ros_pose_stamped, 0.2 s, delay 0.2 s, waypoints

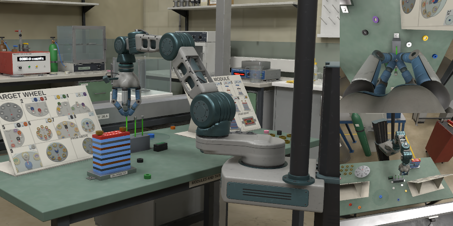R 625 -224 1029, 0 0 -100, 26 -97 0, 6, tips 0 -12 157, 13 0 157, 0 13 157, -13 0 157. Base. Camera -112 1550 1342, 30 -94 -16, -95 -30 1
pose: {position: {x: 0.6254, y: -0.2238, z: 1.0286}, orientation: {x: -0.992, y: -0.130, z: 0.000, w: 0.000}}
gripper: {position: 0.0061}
thumb: {thumb_x: 0.0000, thumb_y: -0.0119, thumb_z: 0.1572}
index: {index_x: 0.0127, index_y: 0.0000, index_z: 0.1567}
middle: {middle_x: 0.0000, middle_y: 0.0132, middle_z: 0.1572}
ring: {ring_x: -0.0127, ring_y: 0.0000, ring_z: 0.1573}
base: {forward: 0.0000, left: 0.0000, turn_left: 0.000}

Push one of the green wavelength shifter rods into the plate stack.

pose: {position: {x: 0.6249, y: -0.2181, z: 1.0802}, orientation: {x: -0.985, y: -0.173, z: -0.001, w: -0.001}}
gripper: {position: 0.0000}
thumb: {thumb_x: 0.0000, thumb_y: -0.0007, thumb_z: 0.1511}
index: {index_x: -0.0036, index_y: 0.0000, index_z: 0.1467}
middle: {middle_x: 0.0000, middle_y: -0.0050, middle_z: 0.1468}
ring: {ring_x: 0.0056, ring_y: 0.0000, ring_z: 0.1469}
base: {forward: 0.0002, left: 0.0000, turn_left: 0.000}
